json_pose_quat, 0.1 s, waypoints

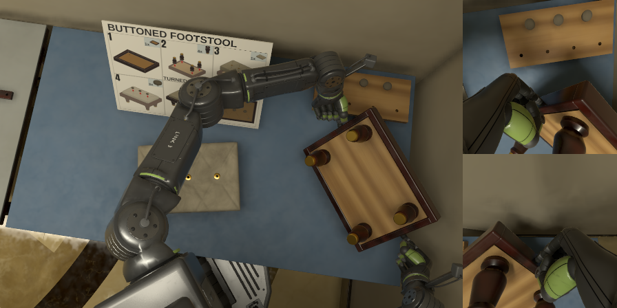R 560 -91 132, 16 82 -56, 53 -54 -65, 0, tips 21 44 80, 15 63 128, 7 44 75, -10 40 66, -22 39 60. L 587 228 130, -4 -84 -55, -19 -53 83, 0, tips 21 -44 81, 13 -72 129, 6 -44 74, -10 -40 66, -22 -39 60. Base. Camera 193 134 1236, 9 15 -98, 87 -50 0
{"right": {"position": [0.560, -0.091, 0.132], "rotation": [0.428, -0.856, -0.212, -0.197], "gripper": 0.000, "thumb": [0.021, 0.044, 0.080], "index": [0.015, 0.063, 0.128], "middle": [0.007, 0.044, 0.075], "ring": [-0.010, 0.040, 0.066], "little": [-0.022, 0.039, 0.060]}, "left": {"position": [0.587, 0.228, 0.130], "rotation": [0.475, 0.875, -0.091, 0.029], "gripper": 0.000, "thumb": [0.021, -0.044, 0.081], "index": [0.013, -0.072, 0.129], "middle": [0.006, -0.044, 0.074], "ring": [-0.010, -0.040, 0.066], "little": [-0.022, -0.039, 0.060]}, "base": [0.000, 0.000, 0.000]}

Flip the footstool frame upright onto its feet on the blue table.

{"right": {"position": [0.561, -0.071, 0.147], "rotation": [0.440, -0.840, -0.234, -0.213], "index": [0.021, 0.028, 0.115]}, "left": {"position": [0.589, 0.202, 0.146], "rotation": [0.498, 0.859, -0.113, 0.045], "index": [0.020, -0.030, 0.117], "middle": [0.006, -0.044, 0.075], "ring": [-0.010, -0.039, 0.067]}}
